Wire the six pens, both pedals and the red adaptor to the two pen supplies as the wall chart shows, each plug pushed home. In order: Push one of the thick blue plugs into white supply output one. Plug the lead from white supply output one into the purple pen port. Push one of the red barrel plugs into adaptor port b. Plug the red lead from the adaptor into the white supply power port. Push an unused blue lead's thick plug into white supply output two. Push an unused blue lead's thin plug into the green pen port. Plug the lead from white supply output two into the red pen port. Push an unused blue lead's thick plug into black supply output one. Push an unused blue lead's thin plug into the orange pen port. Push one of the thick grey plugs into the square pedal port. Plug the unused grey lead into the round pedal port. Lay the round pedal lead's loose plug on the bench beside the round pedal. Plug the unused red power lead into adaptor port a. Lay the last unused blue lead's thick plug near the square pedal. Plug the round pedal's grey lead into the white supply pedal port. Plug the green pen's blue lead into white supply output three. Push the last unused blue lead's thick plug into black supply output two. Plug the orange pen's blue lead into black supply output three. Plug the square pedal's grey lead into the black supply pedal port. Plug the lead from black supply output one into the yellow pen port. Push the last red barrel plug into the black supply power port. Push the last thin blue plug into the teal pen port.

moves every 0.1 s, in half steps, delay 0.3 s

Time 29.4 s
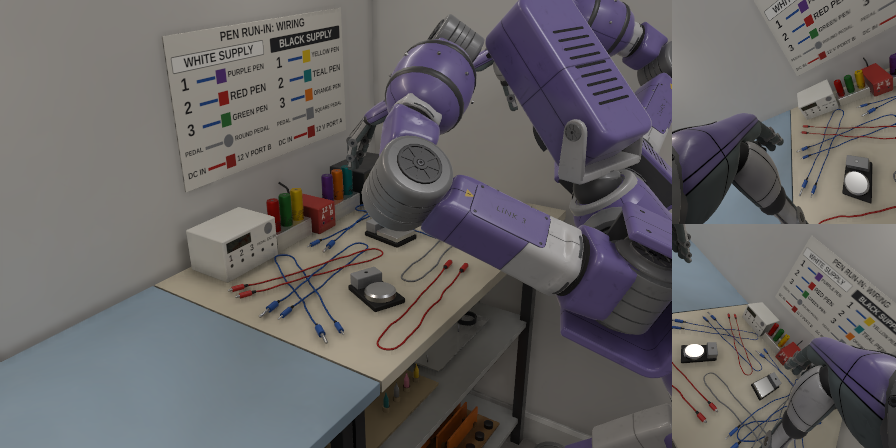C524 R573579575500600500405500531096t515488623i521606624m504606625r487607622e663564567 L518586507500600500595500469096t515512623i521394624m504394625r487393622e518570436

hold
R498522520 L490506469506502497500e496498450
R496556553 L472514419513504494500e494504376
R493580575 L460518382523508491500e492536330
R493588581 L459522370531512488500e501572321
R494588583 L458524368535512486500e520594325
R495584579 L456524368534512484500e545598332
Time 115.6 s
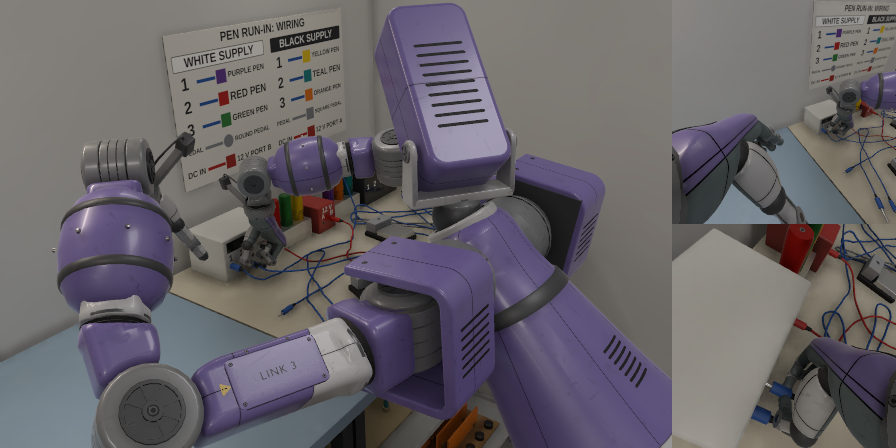C524 R446660556460586469559550564000t517536605i519557608m506544563r490543556e525597546 L438597458537587533567500425096t515512623i521394624m504394625r487393622e449602366

R485500512
R485500512
R485498510
R485498510
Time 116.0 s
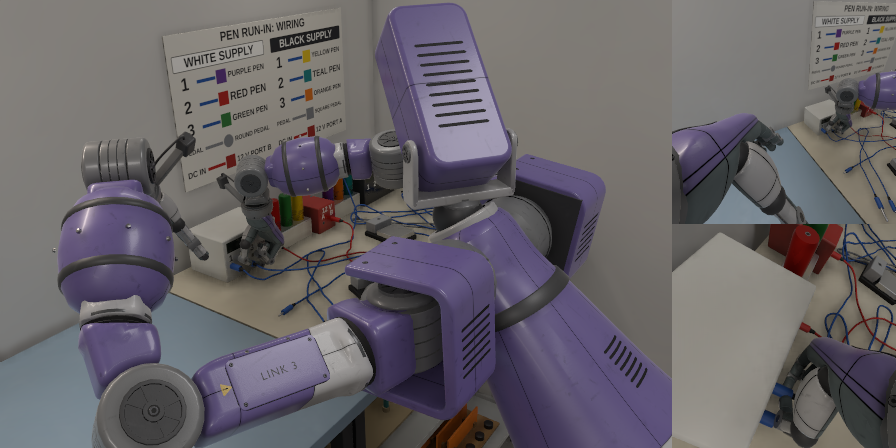C524 R445660557460586469559550564000t516536605i519557608m506544563r490543556e523597545 L438597458537587533567500425096t515512623i521394624m504394625r487393622e449602366

R485498510t505520488i505479485m500501499
R485498512
hold
hold
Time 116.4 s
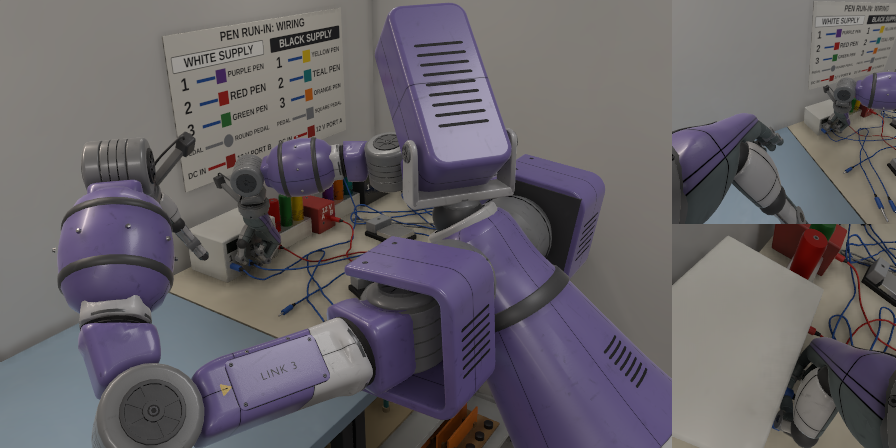C524 R443660558460586469559550563000t515536605i518557608m506545563r490543556e521598543 L438596458537587533567500425096t515512623i521394624m504394625r487393622e449602366

Rt506519489i505480487
R496500504t503509496i502489495
R502500500t501500500i500499500
R502500500t500499500i500501500
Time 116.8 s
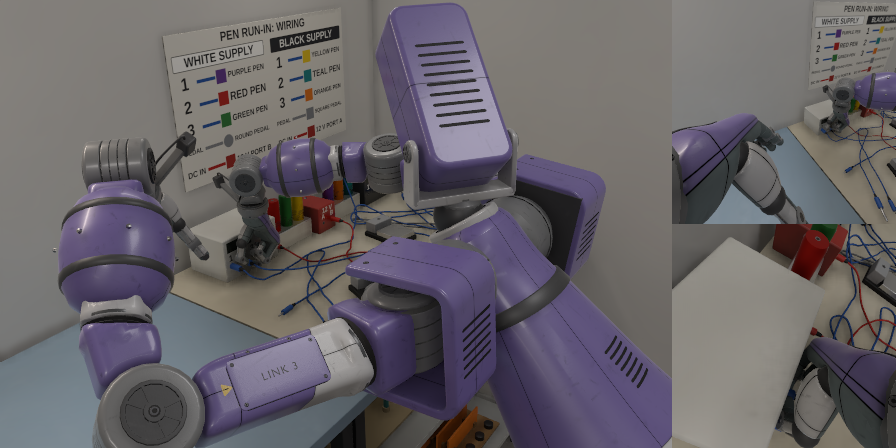C524 R443660558460586469559550563000t514536605i518557608m506545562r490543556e521598543 L438596458537587533567500425096t515512623i521394624m504394625r487393622e449602366

Rt500499499i500501499
R502500500t500498500i500501499
R502498500t500497499i500502499
R503486506t501490500i499510499m500499505r500498504
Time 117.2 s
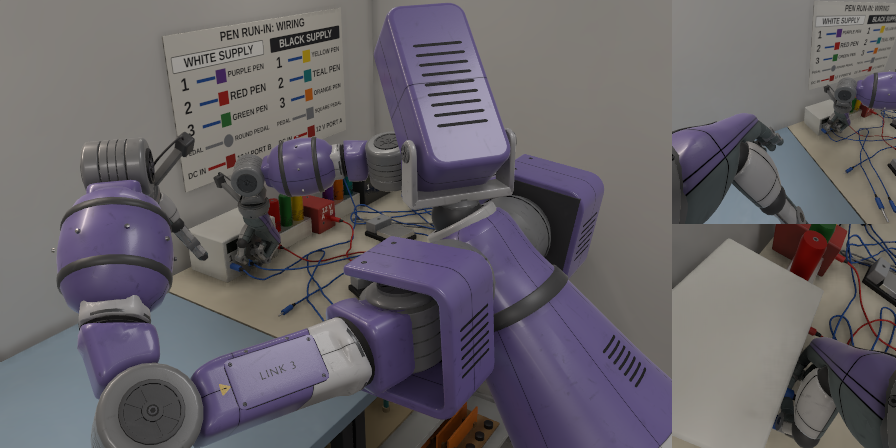C524 R443660558459586470558550564003t514534605i518560609m506545562r490543556e522598544 L437597458537587533567500425096t515512623i521394624m504394625r487393622e449602366

R505474509t501485501i498515499m500498507r500497506
R521464506504492500500t501483504i498517501m500498507r500497507e528468515
R538456496508480499500t499485511i498516510m500500506r500499506
R547452486514466500500t500486516i499516518m500500505r500500504
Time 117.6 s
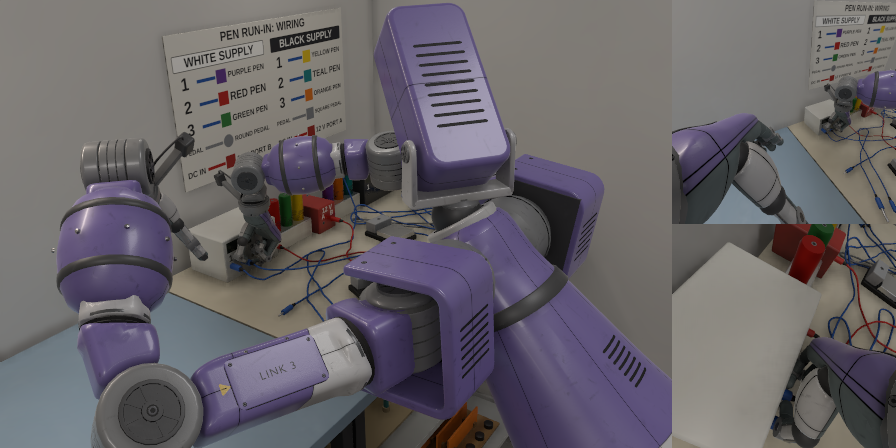C524 R444657559459586469558550564017t515525605i517569607m506544567r490541559e523597545 L437597458537587533567500425096t515512623i521394624m504394625r487393622e449602366

R547456484518454502500t502489514
R541458485521450504500t501494508r500500501
R539460485521448506500t501498503
R535464486519448506500t500500501e563472521
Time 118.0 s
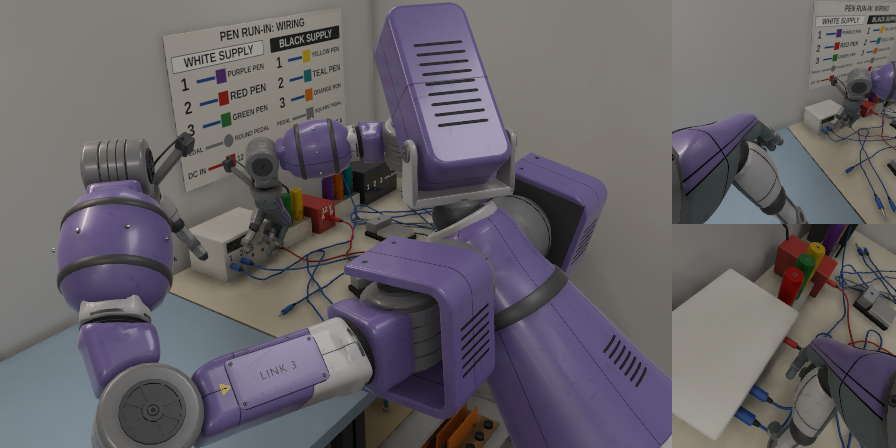C524 R453648557466589470542544579046t515506622i515591624m506543573r490540565e534588551 L438597458537587533567500425096t515512623i521394624m504394625r487393622e449602366

R535464486517448508500e563476519
R533464486517448510500t499499500e567482518
R533466488518448512500
R533466488516448514500
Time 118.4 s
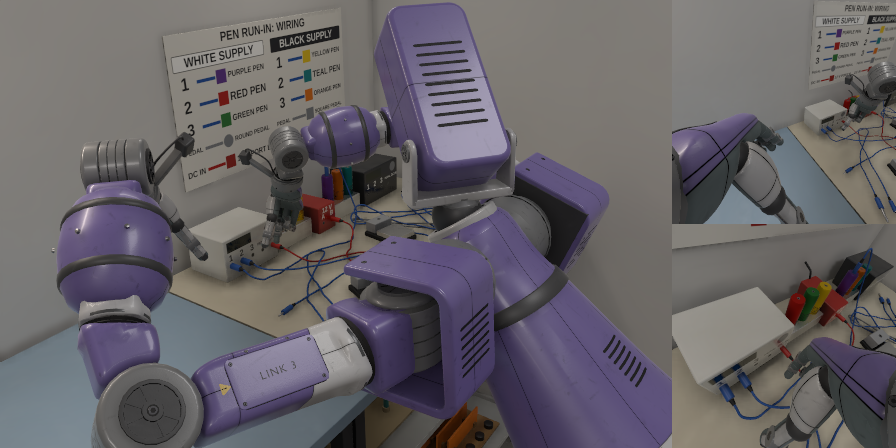C524 R461640554472592471507532595048t516504625i515591626m506543574r490540566e547582556 L437597458537587533567500425096t515512623i521394624m504394625r487393622e449602366

R533464488514448514500
R535464488512448517500
R535464488510448517500
R537460488508448519500
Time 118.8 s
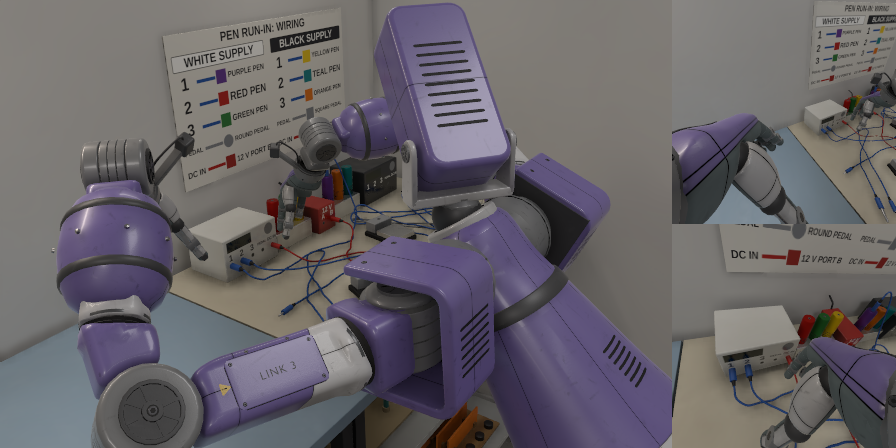C524 R468633552474592472468519593049t515503625i515591626m506543574r490540566e562582560 L437597458537587533567500425096t515512623i521394624m504394625r487393622e449602366

R539458487506450519500
R543456487504452520500
R545456487502458516500
R541460487501474510500
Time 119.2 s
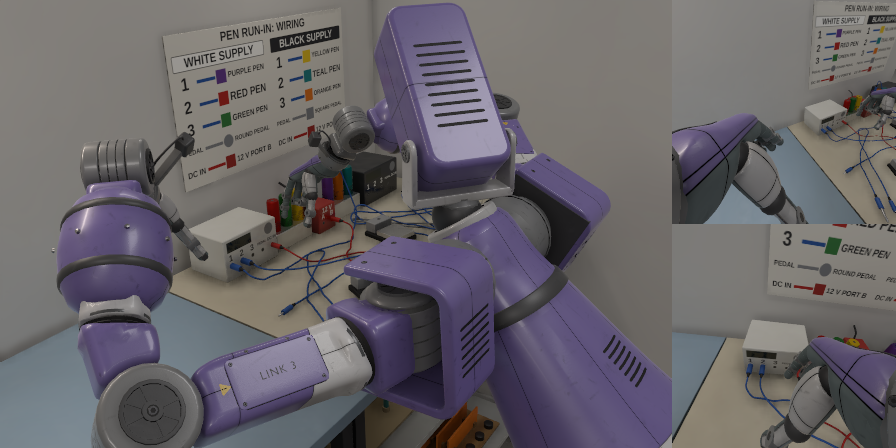C524 R475624549472591469435506576049t515503625i515591626m506543574r490540566e579586562 L437597458537587533567500425096t515512623i521394624m504394625r487393622e449602366

R529468489
R515482494
R506494499
hold
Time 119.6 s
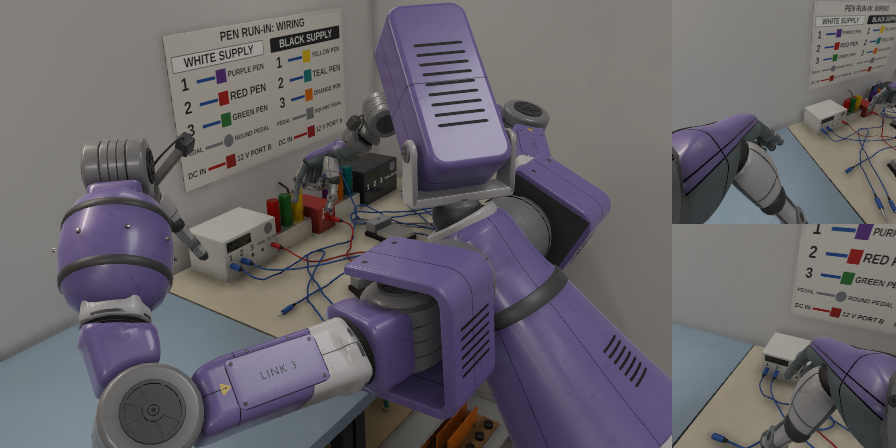C524 R483616546472589465421499562049t515503625i515590626m506543574r490540566e590589561 L438597458537587533567500425096t515512623i521394624m504394625r487393622e449602366

R500500500
hold
B500497500
B501492500
B501486500
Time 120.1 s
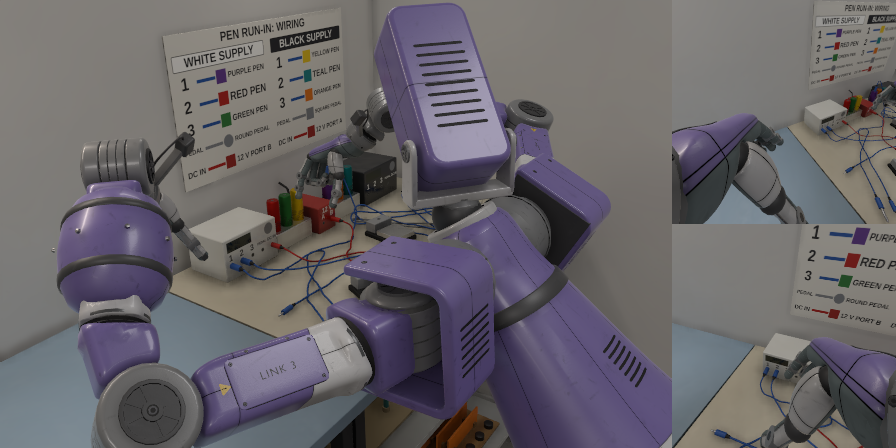C524 R484615546472589465421500562049t515503625i515590626m506543574r490540566e590589561 L437597458537587533567500425096t515512623i521394624m504394625r487393622e449602366

B501480500
B502476500
B502472500
B502467500
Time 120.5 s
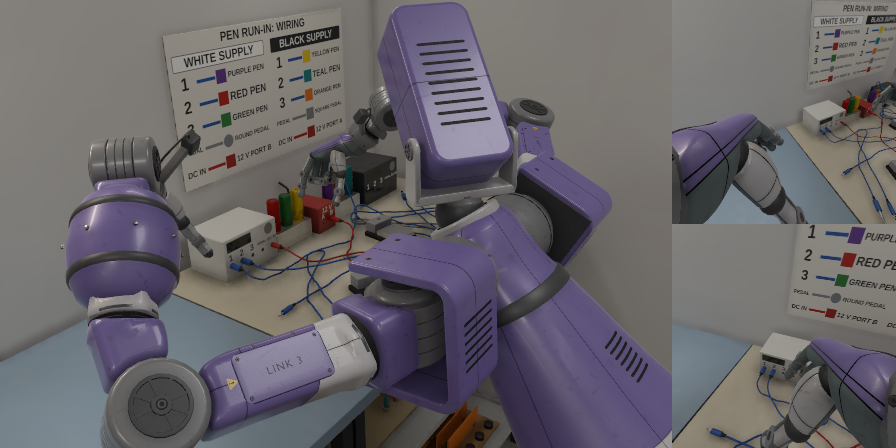C524 R487615550472589465421500562049t515503625i515590626m506543574r490540566e593589565 L440597463537587533567500425096t515512623i521394624m504394625r487393622e452602371

B502464500
B503463500
B503463501
B503463501
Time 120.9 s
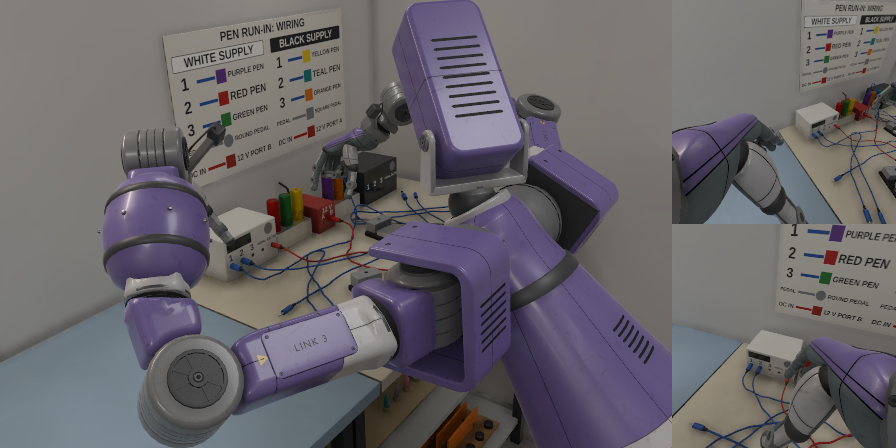C524 R494615561472589465421500562049t515503625i515590626m506543574r490540566e600589576 L448597473537587533567500425096t515512623i521394624m504394625r487393622e460602381

B503463500
B502465500
B502467500
B502472500
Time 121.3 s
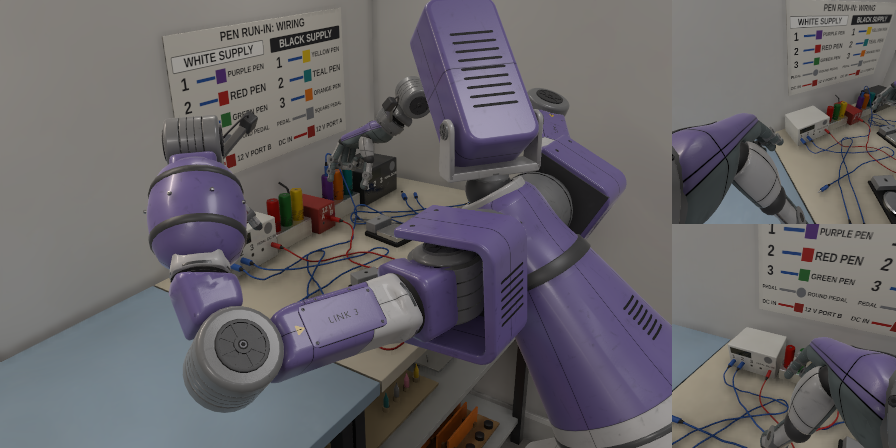C524 R503615574472589464421500561049t515503625i515590626m506543574r490540566e609589589 L456597486537587533567500426096t515512623i521394624m504394625r487393622e468602394

B502477500
B501482500
B501486500
B500492500
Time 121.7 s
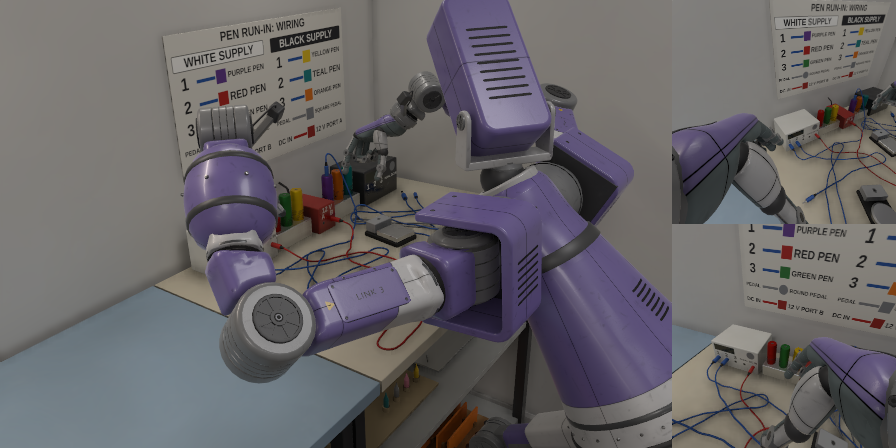C524 R510615584472589464421500562049t515503625i515590626m506543574r490540566e616589599 L463597496537587533567500426096t515512623i521394624m504394625r487393622e475602404

hold
hold
hold
hold
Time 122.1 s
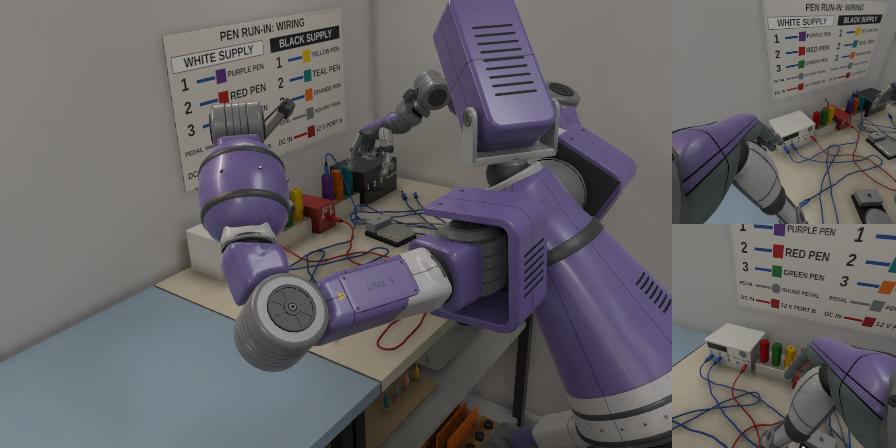C524 R512616587472589464421500561049t515503625i515590626m506543574r490540566e618589602 L466597500537587533567500426096t515512623i521394624m504394625r487393622e478602407

hold
R485522455504488498500e475508507
R469544411507476495500
R463556392511466493500
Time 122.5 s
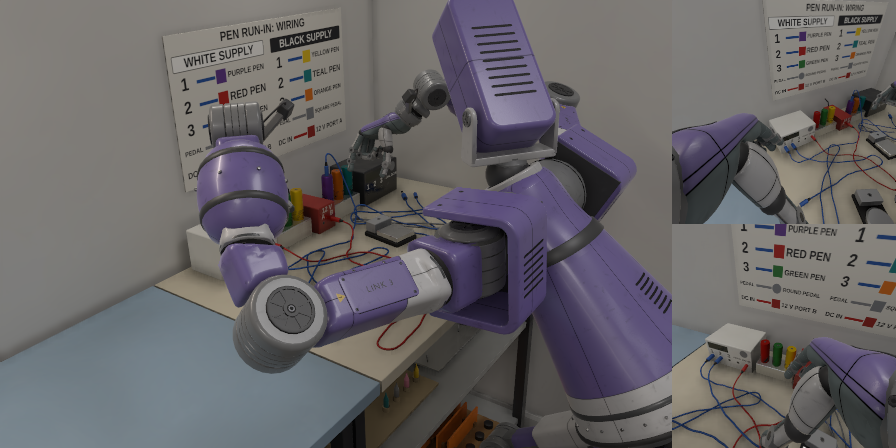C524 R512615587472589464421500561049t515503625i515590626m506543574r490540566e618589602 L465597499537587533567500426096t515512623i521394624m504394625r487393622e477602407

R467556393513460492500
R471556391517454492500
R473554392519452494500e413490496
R473556392520450496500e408492491
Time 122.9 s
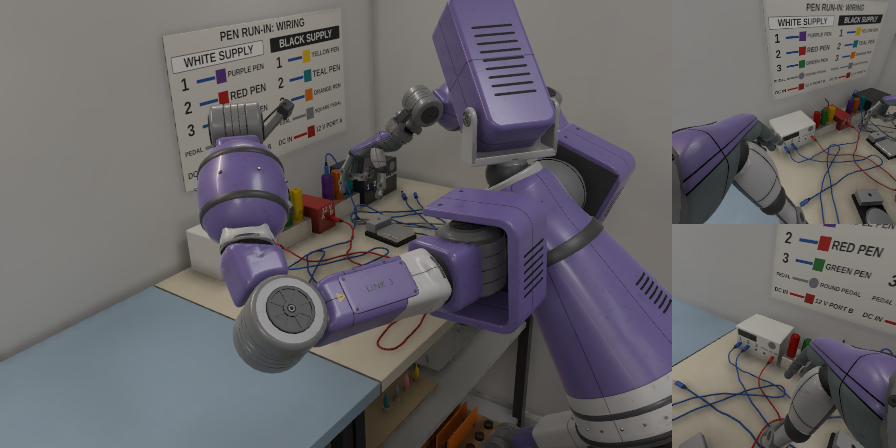C524 R506626567484593466409500542049t515503625i515590626m506543574r490540566e605590604 L465597499537587533567500426096t515512623i521394624m504394625r487393622e478602407

R471556393520450498500e401494483
R473558390520450498500
R473556388518452500500
R476554394516458502500
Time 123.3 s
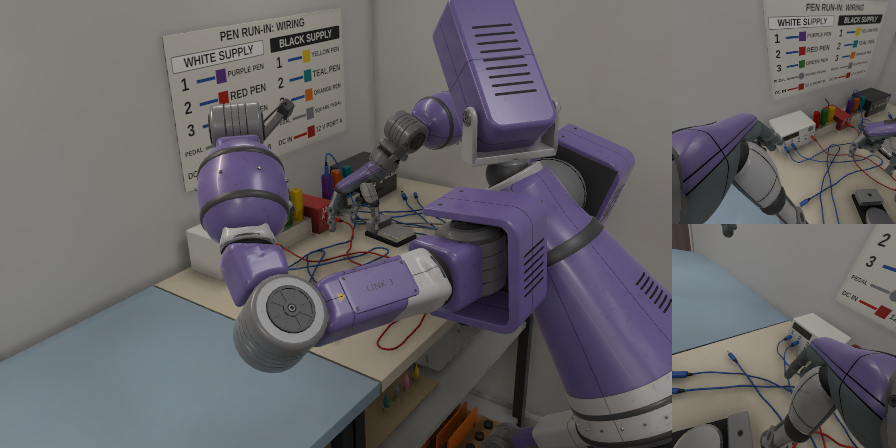C524 R501638545498597477400500508049t515503625i515590626m506543574r490540566e586588602 L465597499537587533567500426096t515512623i521394624m504394625r487393622e477602407

R476552402515464504500
R481546420510474503500e423512459
R486540433506482501500
R493532455502492502500
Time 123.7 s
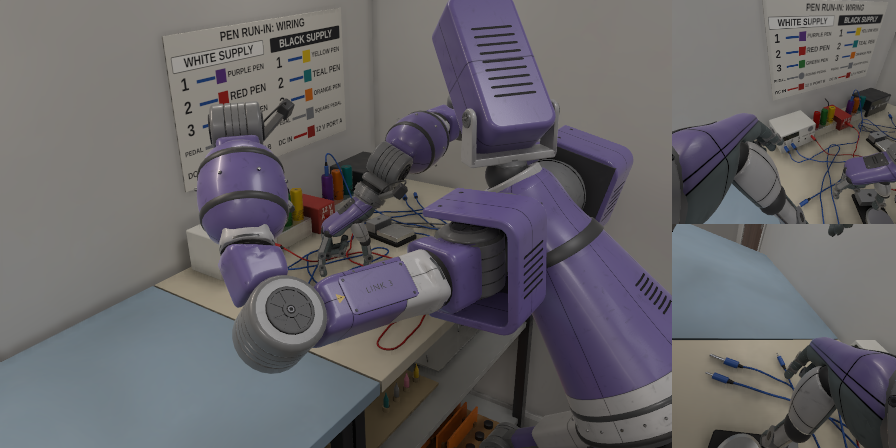C524 R496649523503599490403500477049t515503625i515590626m506543574r490540566e564591594 L465597499537587533567500426096t515512623i521394624m504394625r487393622e477602407

R497528470
R498516486
R500506496
hold
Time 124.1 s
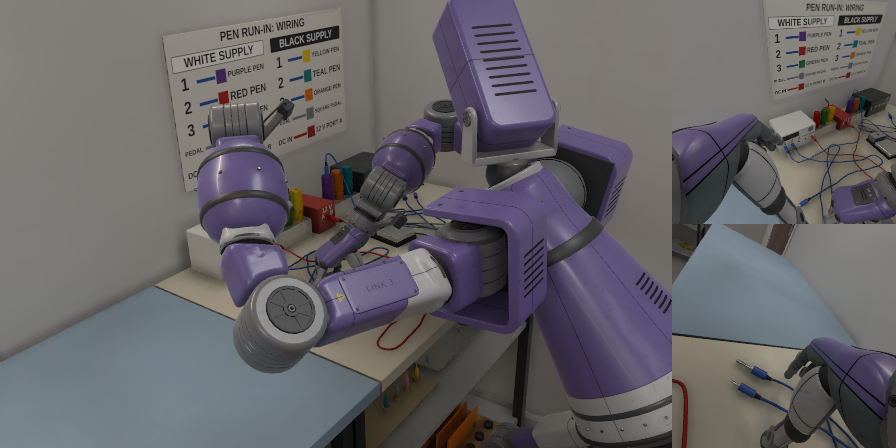C524 R494656513503600493405500469049t515503625i515590626m506543574r490540566e554594588 L465597499537587533567500426096t515512623i521394624m504394625r487393622e478602407

hold
R511496491501500488500
R524492479501500476500
R527492475500500470500
R525496477500500470500
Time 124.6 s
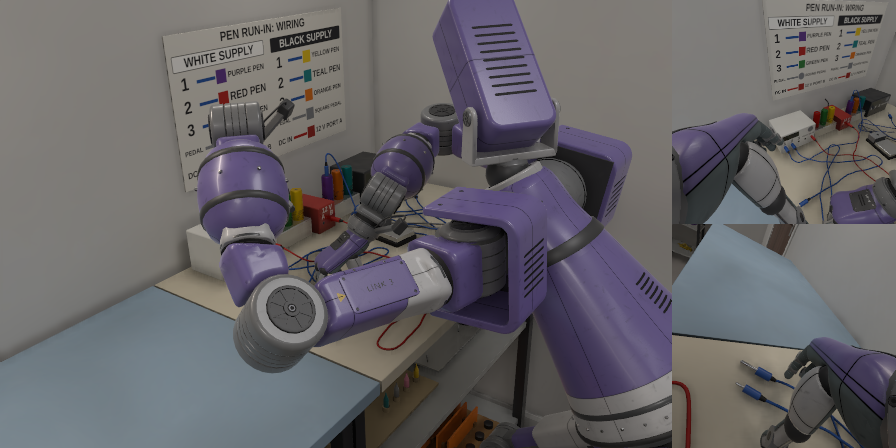C524 R494657512503600493405501469049t515503625i515590626m506543574r490540566e553594587 L465597499537587533567500426096t515512623i521394624m504394625r487393622e478602407

R522504481499500478500
R518514486501500488500e489496489
R509518493
R502518496
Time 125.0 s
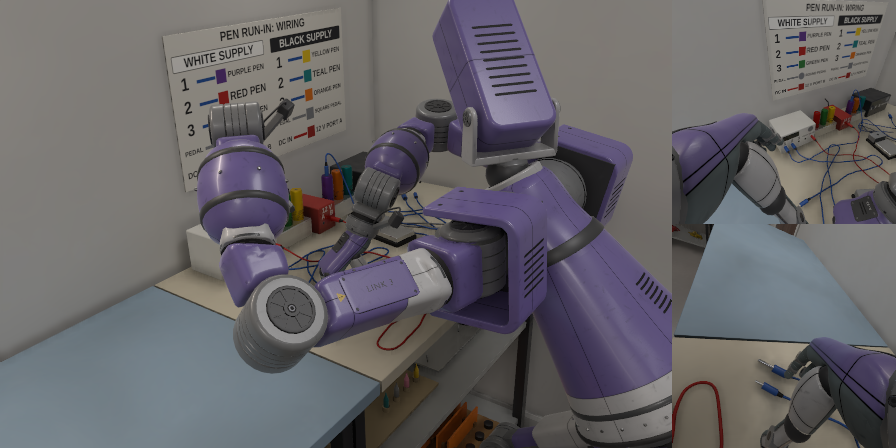C524 R501656507523597494407520470049t515503625i515590626m506543574r490540566e549591583 L465597499537587533567500426096t515512623i521394624m504394625r487393622e478602407

R489512495
R481506492
R475500491
R475500491
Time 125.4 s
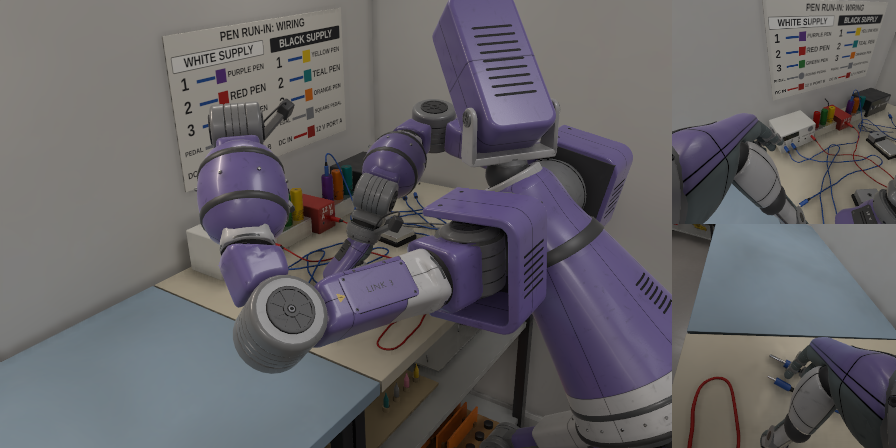C524 R502659506527596494408524470049t515503625i515590626m506543574r490540566e547592582 L465597499537587533567500426096t515512623i521394624m504394625r487393622e477602407

R475500491
R477496493
R487486495
R498476500
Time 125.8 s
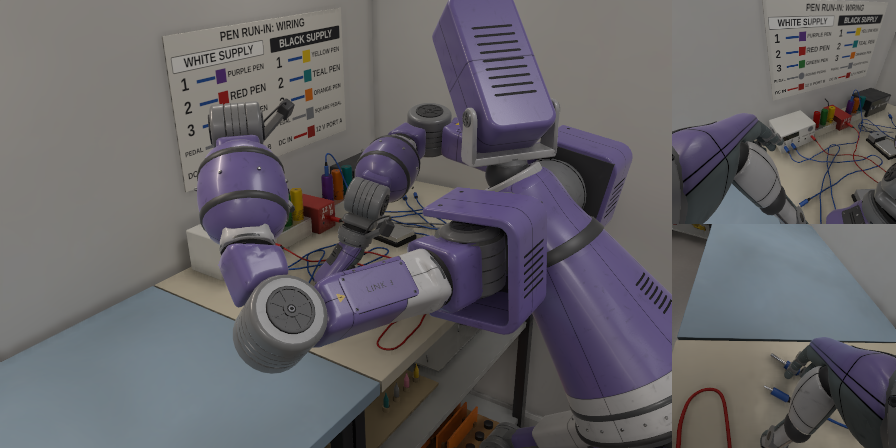C524 R497660504527596494408524470049t515503625i515590626m506543574r490540566e544593579 L465597499537587533567500426096t515512623i521394624m504394625r487393622e477602407

R502480502
hold
R500498500
hold
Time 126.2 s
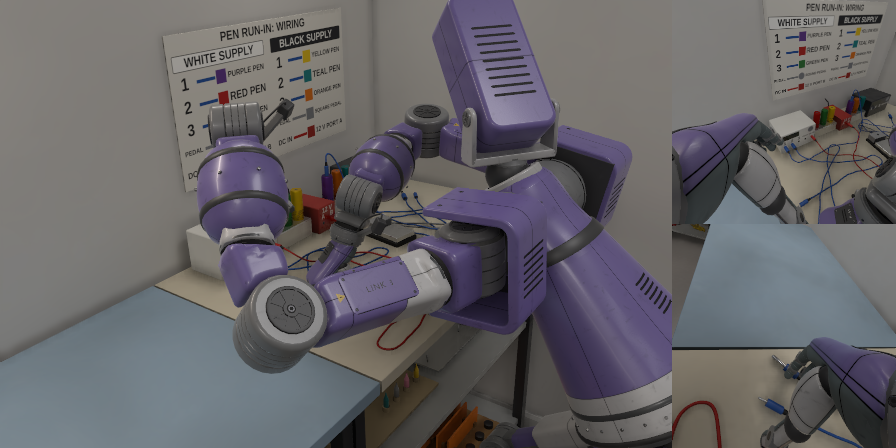C524 R495656503526596494408523469049t515503625i515590626m506543574r490540566e544592578 L465597499537587533567500426096t515512623i521394624m504394625r487393622e477602407

hold
R499500506500500504500t500501499i499495493
R499502510501500508500t500506493i500489484
R500502514499500510500t501510485i501489483
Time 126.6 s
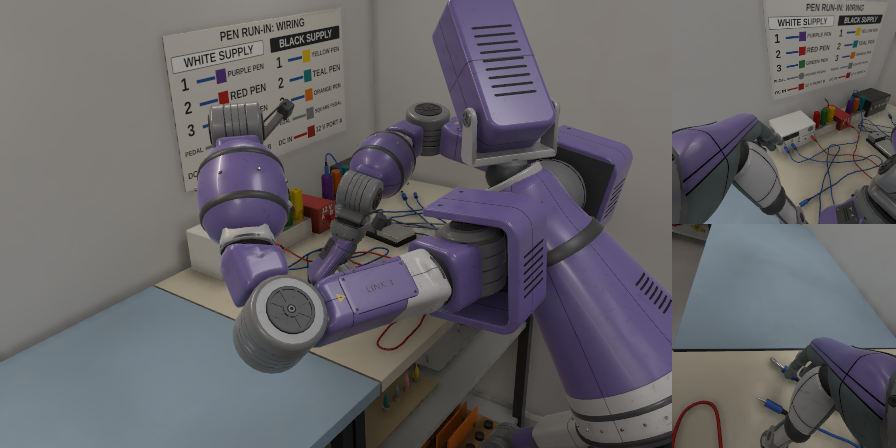C524 R495656503526596494408523470049t515503625i515590626m506543574r490540566e544592578 L465597499537587533567500426096t515512623i521394624m504394625r487393622e477602407

R500502514499500510500t501510483i502491489
R500502514499500512500t501509488i502490496e516494514
R502502514499500512500t501512495i501489500e516498514
R502502514500500514500t501510499i500495500e518502518
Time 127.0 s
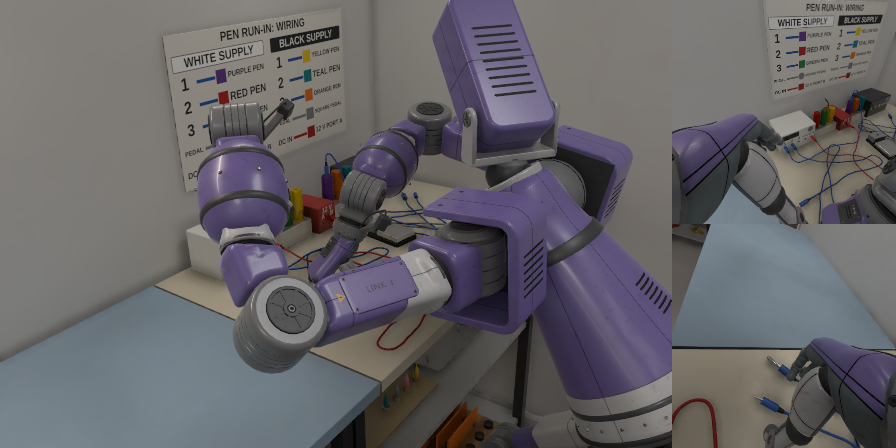C524 R495656505521598494406518470033t516512615i516578609m506543574r490540566e546592581 L465597499537587533567500426096t515512623i521394624m504394625r487393622e477602407

R502502514500500514500t501510499i500495500
R502502514499500512500t500501499i501496498m500500499
R501502512499498510500t499495500i500498500m500500501
R500502514499500510500t500499500m500500501
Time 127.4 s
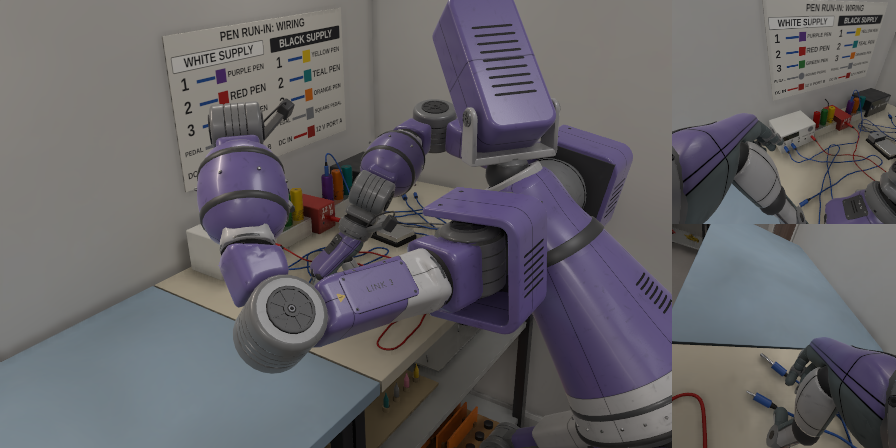C524 R494657508512599494405509469016t517524607i517568608m506543574r490540566e550592584 L465597499537587533567500426096t515512623i521394624m504394625r487393622e478602407

R499502512501500510500t501503500
R501502508t501504500
Rt500503499i501496499m500500499
Rt500510496i502489495m500500497r500501498
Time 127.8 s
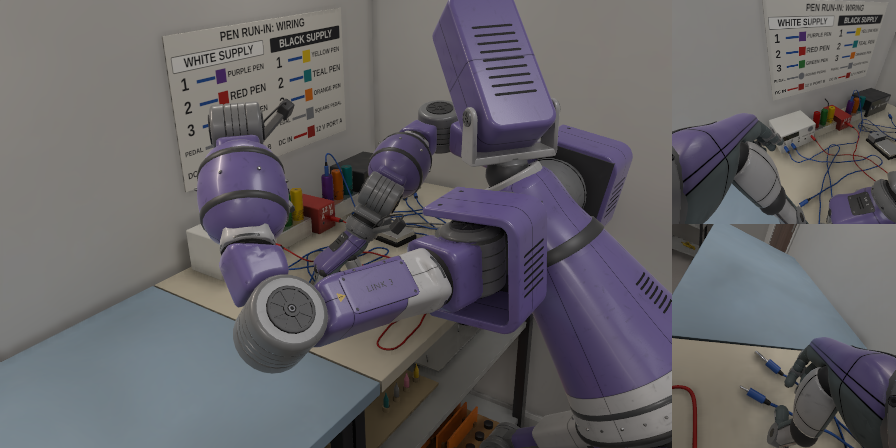C524 R494657511504600493405501469015t517524606i517565608m506543574r490540566e553594587 L465597499537587533567500426096t515512623i521394624m504394625r487393622e478602407

Rt500501500i500498500m499500500r500500501
R500502496t500499501i499504501m500500501r500500501
R504514481
R508528467
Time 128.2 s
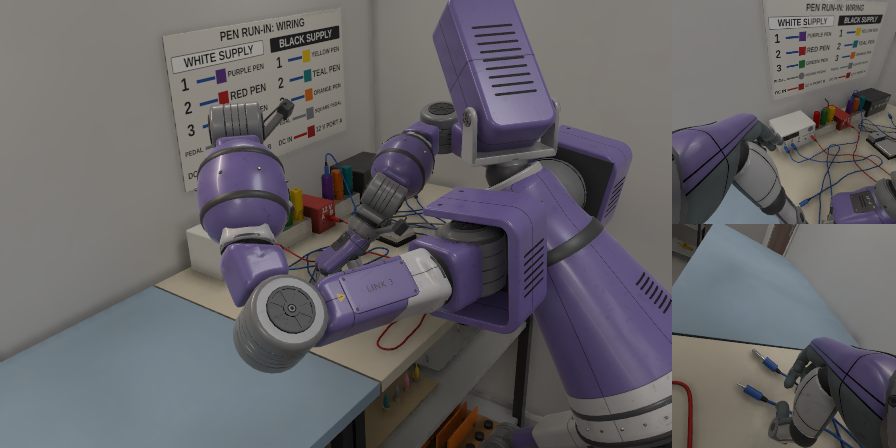C524 R494657512502600494405500469004t517532604i519559605m506543573r490541565e553594587 L465597499537587533567500426096t515512623i521394624m504394625r487393622e478602407

R510534467
R507532477
R503528488
R501524494e494512497
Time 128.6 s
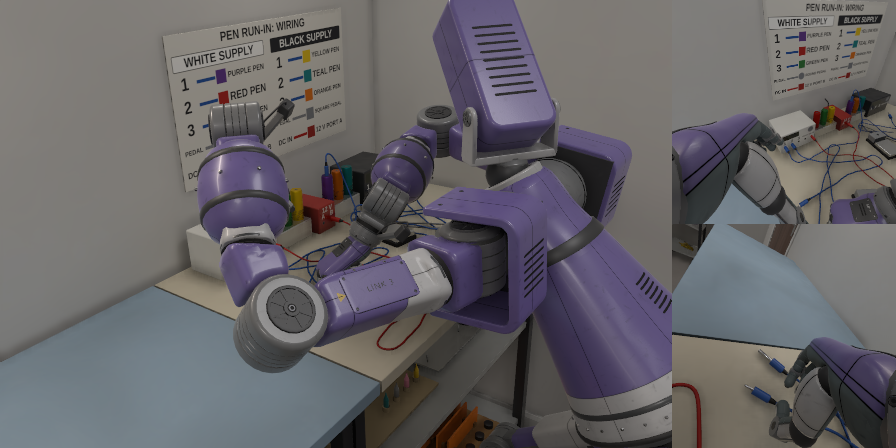C524 R495661507502600494405500469010t517529606i518565607m507543574r490540566e549598585 L465597499537587533567500426096t515512623i521394624m504394625r487393622e478602407

R502518498
R502512498
hold
R500504500i500500501
